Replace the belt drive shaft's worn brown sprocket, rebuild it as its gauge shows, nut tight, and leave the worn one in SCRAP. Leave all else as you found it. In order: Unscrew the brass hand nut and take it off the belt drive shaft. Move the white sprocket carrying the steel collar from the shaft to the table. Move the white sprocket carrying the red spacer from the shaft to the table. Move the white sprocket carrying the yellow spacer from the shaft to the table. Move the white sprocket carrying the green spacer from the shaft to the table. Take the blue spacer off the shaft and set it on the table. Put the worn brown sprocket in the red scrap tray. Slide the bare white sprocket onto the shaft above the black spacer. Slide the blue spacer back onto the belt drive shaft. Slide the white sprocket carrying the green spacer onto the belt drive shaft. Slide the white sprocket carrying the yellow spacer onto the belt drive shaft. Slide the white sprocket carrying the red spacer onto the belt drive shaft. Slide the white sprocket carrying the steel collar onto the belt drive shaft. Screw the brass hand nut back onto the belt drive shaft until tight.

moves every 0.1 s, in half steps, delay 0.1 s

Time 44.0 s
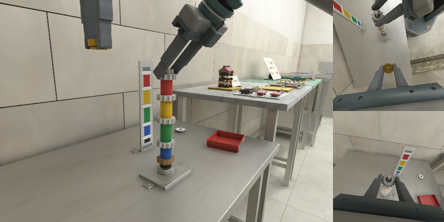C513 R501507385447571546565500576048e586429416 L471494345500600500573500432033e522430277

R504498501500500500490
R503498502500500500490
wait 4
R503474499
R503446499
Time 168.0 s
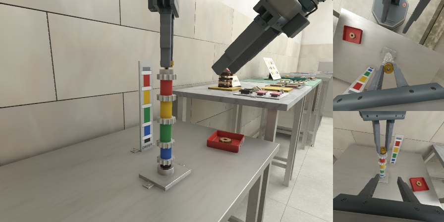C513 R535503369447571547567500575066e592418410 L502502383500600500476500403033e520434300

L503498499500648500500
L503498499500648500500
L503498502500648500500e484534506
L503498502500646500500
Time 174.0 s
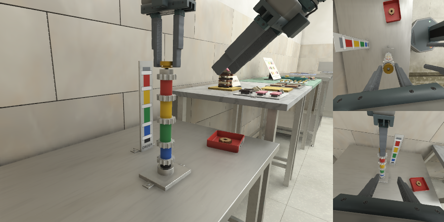C513 R535503369447571547567500575066e592418410 L502502383500600500587500450046e526425302

L503498499500498500460
L503498499500500500460
L503498499500500500460
L503498499500500500490
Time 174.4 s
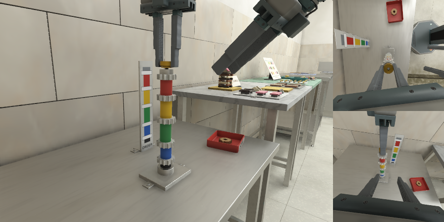C513 R535503369447571547567500575066e592418410 L502502383500600500588500452033e526425302

L503498499499508502490
L503498499499544502490
L503498499500586500500e483526501
L503498499500620500500
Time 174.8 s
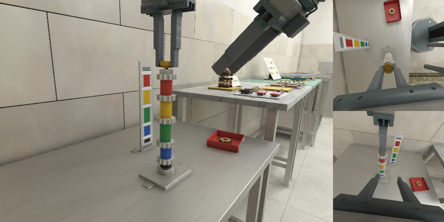C513 R535503369447571547567500575066e592418410 L502502383500600500582500443033e526425302

L503500499500638500500
L502500501500644500500e475540498
L502500501500646500500
L502500501500646500500
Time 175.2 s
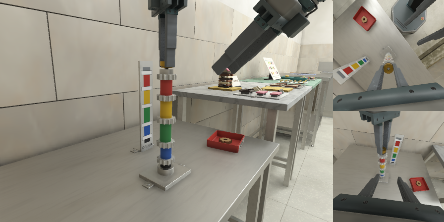C513 R535503369447571547567500575066e592418410 L502502383500600500524500403033e522431300

L502500501500648500500e480538501
L502500501500648500500
L502500501500648500500
L502498501500646500500e483536503
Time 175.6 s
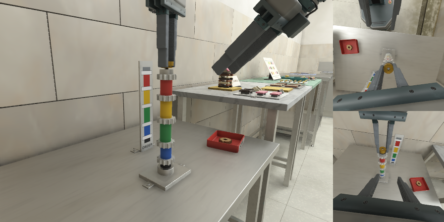C513 R535503369447571547567500575066e592418410 L502502383500600500448500414033e519436300

L502498501500646500500
L502498501500646500500e487530506
L502498501500648500500
L502498501500648500500
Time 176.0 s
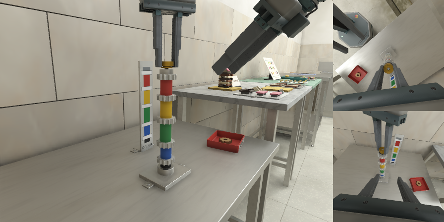C513 R535503369447571547567500575066e592418410 L502502383500600500403500475033e517441300

L502498501500648500500e488530507
L503498502500648500500
L503498502500648500500
L503498502500648500500e490526508
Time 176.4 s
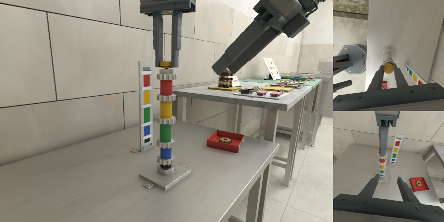C513 R535503369447571547567500575066e592418410 L502502383500600500420500560033e514447300

L503498502500648500500
L503498502500646500500
L502498501500646500500e493524507
L502498501500648500500
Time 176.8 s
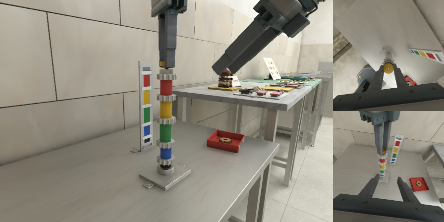C513 R535503369447571547567500575066e592418410 L502502383500600500476500597033e513450300

L502498501500648500500
L502498501499648502500e494522508
L503498502500648500500
L503498502500648500500e496520507
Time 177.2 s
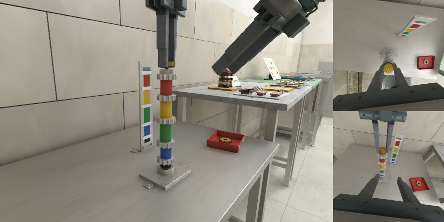C513 R535503369447571547567500575066e592418410 L502502383500600500551500586033e512453301

L503498502500640500500
L503498502499604502500
hold
hold
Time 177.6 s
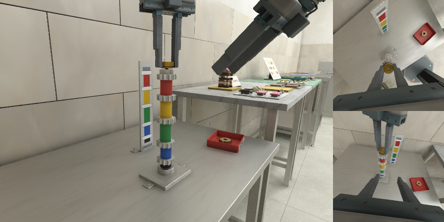C513 R535503369447571547567500575066e592418410 L502502383500600500594500534033e512456302

hold
hold
hold
L502498501500500500513
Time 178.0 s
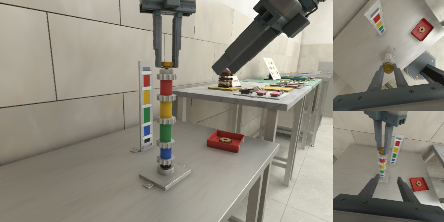C513 R535503369447571547567500575066e592418410 L502502383500600500596500528033e511457302

hold
hold
hold
L504498501499494502500
L504498501499458502500e503494499
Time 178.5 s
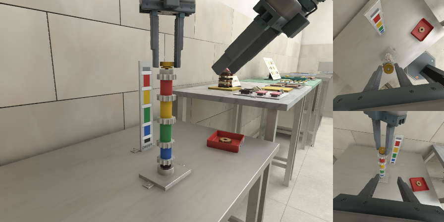C513 R535503369447571547567500575066e592418410 L502502383501600500596499528046e511457302

L504498501499416502500
L503498499500382500500e505482496
L503498499500364500500
L503498499502358501500
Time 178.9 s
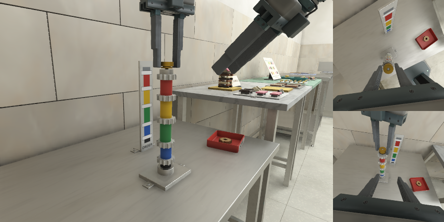C513 R535503369447571547567500575066e592418410 L502503383500600500582500557046e512455302

L503498499502356501500e505482496
L503498499500356500500
L503498499500356500500
L503496502500356500500e508478503
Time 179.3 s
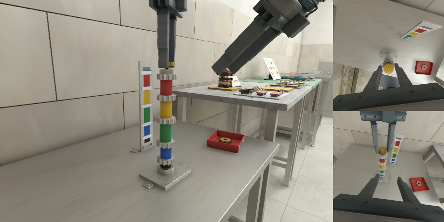C513 R535503369447571547567500575066e592418410 L502503383500600500520500598046e513452301

L503498502500356500500
L503498502500356500500
L503498499500354500500e509476501
L503496499500354500500
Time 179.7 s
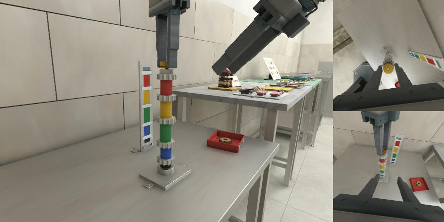C513 R535503369447571547567500575066e592418410 L502503383500600500446500584046e514449300

L503498499499354502500
L504498501499356502500e511474502
L504498501500356500500
L502498501500356500500e512472503
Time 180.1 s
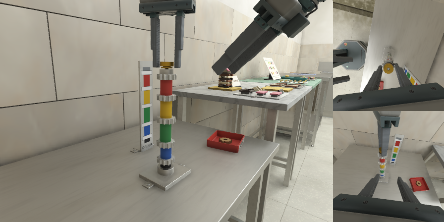C513 R535503369447571547567500575066e592418410 L502503383500600500401500513046e516444300

L503498499500356500500
L502498501500356500500
L504496501500354500500e516470506
L502496501502354501500
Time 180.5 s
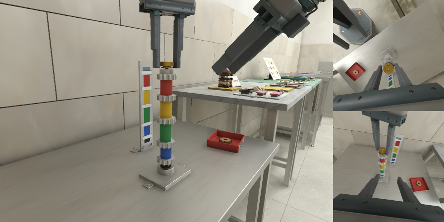C513 R535504369447571547567500575066e592418410 L502503383500600500414500448046e517440300

L503496499500354500500
L503498499500356500500e517468507
L503498499500362500500
L503498502499390502500
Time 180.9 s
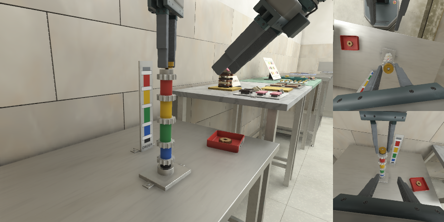C513 R535503369447571547567500575066e592418410 L502503383500600500475500403046e520435300

L504498501499424502500
L504498501500458500500
L503498499
hold
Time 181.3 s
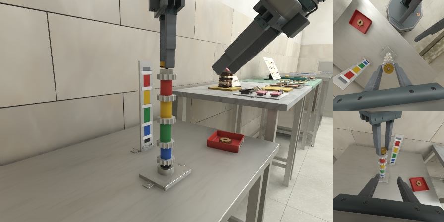C513 R535503369447571547567500575066e592418410 L502503383500600500524500403046e522432301

L502496501502498501460
L502496501502500501460
L503498499499500502467
hold
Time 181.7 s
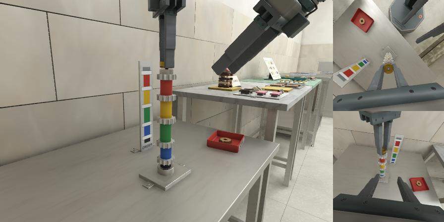C513 R535504369447571547567500575066e592418410 L502503383500600500528500404033e522432300

L503498499500508500500
L503498499500546500500
L503498502500592500500e489522502
L503498502500628500500
L503498502500646500500
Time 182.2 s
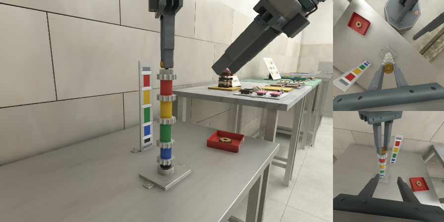C513 R535503369447571547567500575066e592418410 L502503383500600500510500400033e521433300

L503498502500652500500e480540501
L504498501500654500500
L503498499500654500500e484534502
L503498499500656500500
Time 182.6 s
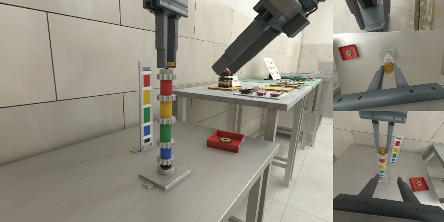C513 R535503369447571547567500575066e592418410 L502503383500600500436500423033e518438300

L503498499500656500500e486532503
L503498499500656500500
L503498502500656500500
L503498502500656500500e488530507
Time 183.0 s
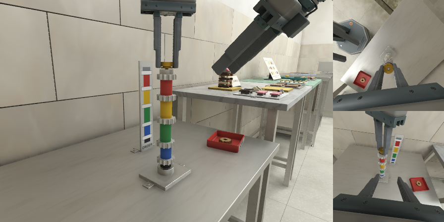C513 R535503369447571547567500575066e592418410 L502503383500600500400500495033e516443300

L503498502500656500500
L503498502500656500500
L503498499498656499500e492528509
L503498499498656499500
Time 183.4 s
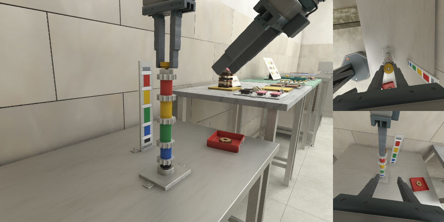C513 R535503369447571547567500575066e592418410 L502503383500600500429500570033e514448300

L503498499500656500500
L502498501500656500500e492524512
L502498501499656502500
L504498501499658502500
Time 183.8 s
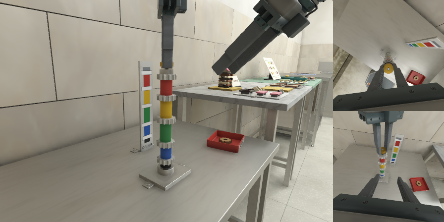C513 R535503369447571547567500575066e592418410 L502503383500600500513500599035e513453301

L504498501500660500500e494522508
L504498501500652500500
L504498501500612500500
hold
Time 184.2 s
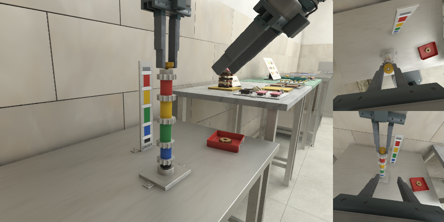C513 R535504369447571547567500575066e592418410 L502503383500600500575500566034e512455301

L504498501500532500500
hold
hold
hold
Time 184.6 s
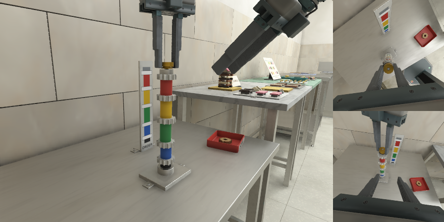C513 R535503369447571547567500575066e592418410 L502503383500600500591500543036e511456301

hold
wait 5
L503498502500502500525
hold
hold
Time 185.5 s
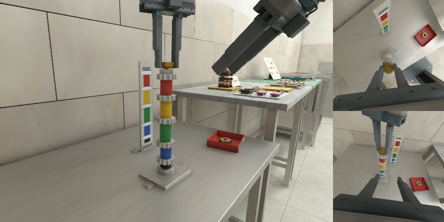C513 R535503369447571547567500575066e592418410 L502503383500600500591500542050e512456302

hold
L503486499
L503466499
L503440495
L503420485e514452500
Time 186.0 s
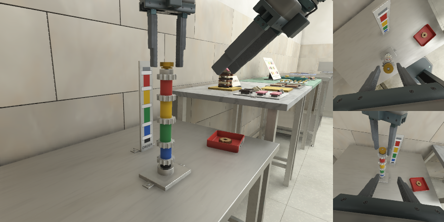C513 R535504369447571547567500575066e592418410 L502500383500600500591499541060e512455302

L501416460e517436471
L497430426e513442437
L493448399
L491462381
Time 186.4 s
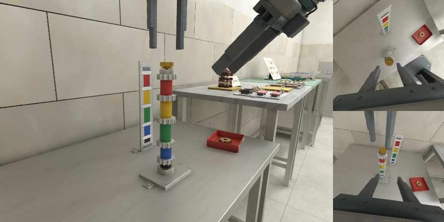C513 R535503369447571547567500575066e592418410 L502490379500600500591500541060e514447298

L490472385
L493478402
L498486431
L501490462
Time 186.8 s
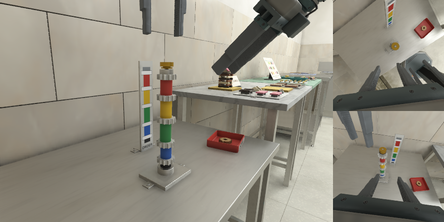C513 R535503369447571547567500575066e592418410 L500485361500600501591500541060e514446282

L502494482
hold
hold
hold
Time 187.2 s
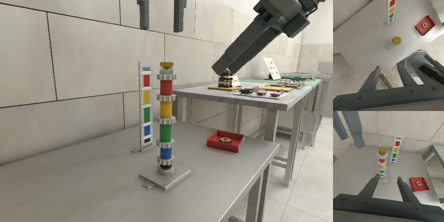C513 R535503369447571547567500575066e592418410 L500484356500600501591500541060e514447278

hold
hold
hold
hold
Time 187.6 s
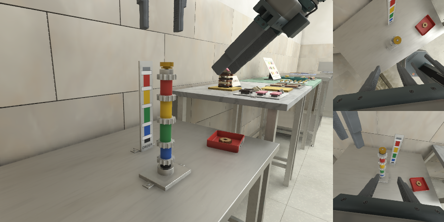C513 R535503369447571547567500575066e592418410 L500484356500600500591500541060e514447278

hold
hold
hold
hold
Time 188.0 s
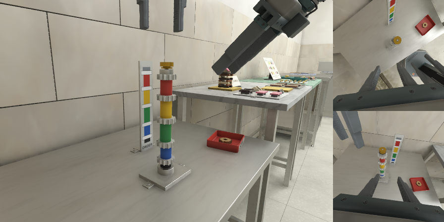C513 R535503369447571547567500575066e592418410 L500484356500600500591500541060e514447278

done
